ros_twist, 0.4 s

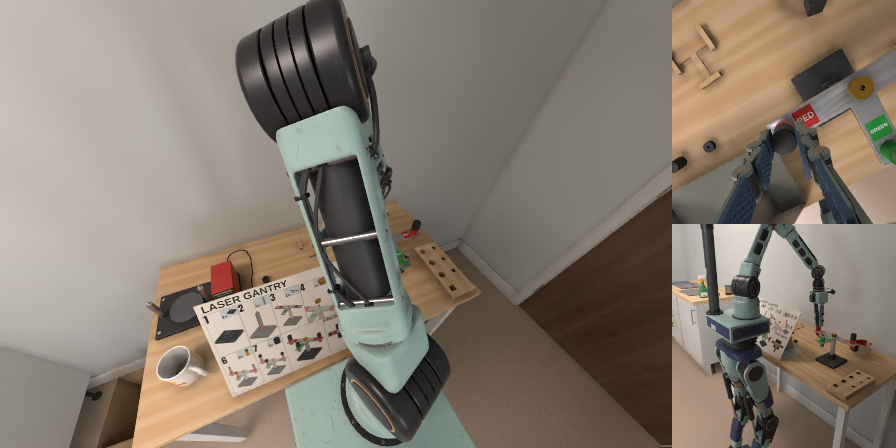R 410 -157 210, 12 -3 -99, -26 -97 0, 27. Base. Camera -5 104 785, 65 -27 -71, -38 -93 0

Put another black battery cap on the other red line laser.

twist: {linear: {x: 0.001, y: 0.000, z: -0.010}, angular: {x: 0.00, y: 0.00, z: 0.00}}
gripper: {position: 0.000}
cmd_vel: {linear: {x: 0.000, y: 0.000}, angular: {z: 0.000}}
